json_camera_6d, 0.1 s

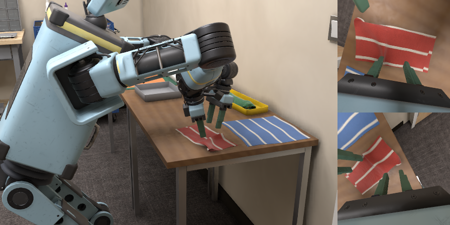R 118 64 1371, 24 85 47, 0 49 -87, 29. L 174 39 1506, -19 95 23, -44 -30 85, 55. Base. Camera 1381, -1 -94 -34
{"right": {"position": [0.118, 0.064, 1.371], "rotation": [0.971, -0.210, -0.113, 0.004, 0.488, -0.873], "gripper": 0.029}, "left": {"position": [0.174, 0.039, 1.506], "rotation": [-0.876, -0.062, -0.479, -0.442, -0.297, 0.846], "gripper": 0.055}, "base": [0.000, 0.000, 0.000]}

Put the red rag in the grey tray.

{"right": {"position": [0.125, 0.065, 1.355], "rotation": [0.971, -0.136, -0.199, -0.106, 0.502, -0.858], "gripper": 0.029}, "left": {"position": [0.172, 0.039, 1.505], "rotation": [-0.879, -0.043, -0.474, -0.442, -0.297, 0.846], "gripper": 0.058}, "base": [0.000, 0.000, 0.000]}
